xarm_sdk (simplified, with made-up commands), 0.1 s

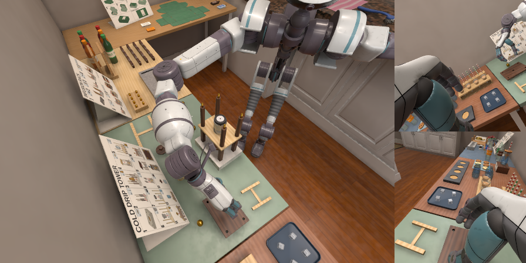R 841 -66 148, -31 26 -92, 62 78 1, 59, tips 21 18 153, 34 98 154, 9 98 154. L 631 455 393, 28 -20 -94, -77 54 -34, 69, tips 21 -13 153, 29 -102 155, 5 -103 155. Base. Camera 1063 -70 861, -52 -24 -82, -37 93 -4
right.set_servo_cartesian([841.2, -65.8, 148.0, 179.6, -23.7, 141.6])
right.set_gripper_position(423)
right.move_thumb(21.0, 18.4, 152.8)
right.move_index(33.9, 98.2, 154.4)
right.move_middle(9.3, 97.9, 154.4)
left.set_servo_cartesian([631.1, 455.0, 393.0, -159.9, 0.2, -125.2])
left.set_gripper_position(493)
left.move_thumb(20.8, -13.2, 153.0)
left.move_index(29.5, -102.5, 154.8)
left.move_middle(5.4, -102.7, 154.9)
base.move(0.0, 0.0, 0.0)

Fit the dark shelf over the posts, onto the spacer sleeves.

right.set_servo_cartesian([840.1, -67.1, 149.0, 179.3, -23.7, 141.6])
right.set_gripper_position(424)
right.move_thumb(21.1, 18.8, 152.8)
right.move_index(33.8, 97.7, 154.3)
right.move_middle(9.3, 98.0, 154.3)
left.set_servo_cartesian([629.7, 453.4, 394.3, -160.0, 0.3, -125.2])
left.move_thumb(20.9, -13.3, 153.0)
left.move_index(29.4, -102.7, 154.8)
left.move_middle(5.4, -102.8, 155.0)
base.move(7.1, 4.8, 2.6)
